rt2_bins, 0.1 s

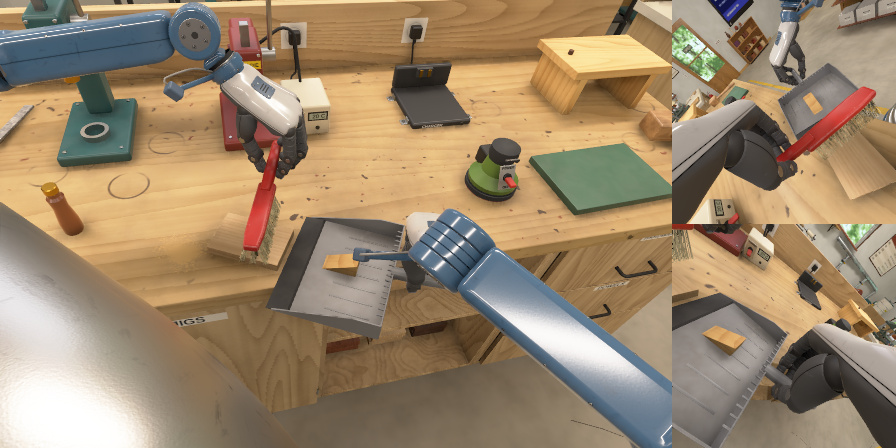R 613 -84 52, 5 -5 -100, 93 37 2, 16, tips 22 47 176, 31 85 178, 5 83 177, -18 82 172, -32 66 145. L 634 258 133, 2 1 -100, -33 94 1, 15, tips 23 -46 176, 29 -84 178, 5 -81 177, -17 -78 172, -34 -69 149. Camera 127 -165 706, 59 31 -75, 53 -85 6

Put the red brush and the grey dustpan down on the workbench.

0 129 128 129 129 129 128 254 128 128 128 128 128 128 128 128 128 128 128 128 128 128 128 124 147 126 128 128 134 254 128 128 128 128 128 128 128 128 128 128 128 128 128 128 128
